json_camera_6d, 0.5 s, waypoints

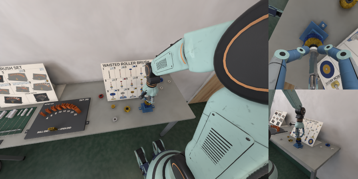R 98 67 616, 1 65 76, -29 -73 62, 20, tips 0 -18 146, 16 9 146, -16 9 146. Base. Camera 634, 0 -64 -77
{"arm": {"position": [0.098, 0.067, 0.616], "rotation": [-0.956, 0.230, -0.184, -0.295, -0.726, 0.621], "gripper": 0.020, "thumb": [0.000, -0.018, 0.146], "index": [0.016, 0.009, 0.146], "middle": [-0.016, 0.009, 0.146]}, "base": [0.000, 0.000, 0.000]}

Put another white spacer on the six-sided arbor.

{"arm": {"position": [0.098, 0.076, 0.626], "rotation": [-0.956, 0.230, -0.185, -0.295, -0.727, 0.620], "gripper": 0.023, "thumb": [0.000, -0.020, 0.146], "index": [0.018, 0.011, 0.146], "middle": [-0.018, 0.010, 0.146]}, "base": [0.000, 0.000, 0.000]}
